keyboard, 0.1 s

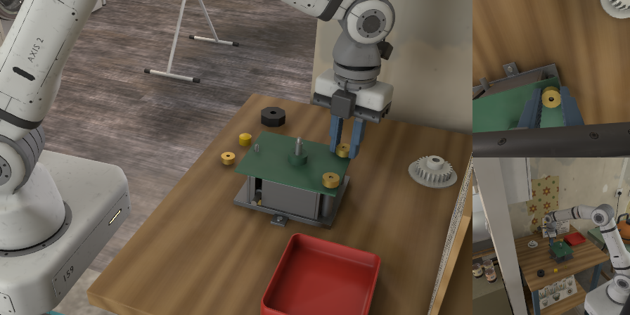R 182 469 720, 0 100 0, 83 0 -56, 23. Base. Camera 1412, 0 56 83, 100 0 0

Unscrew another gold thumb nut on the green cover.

> q13 x23
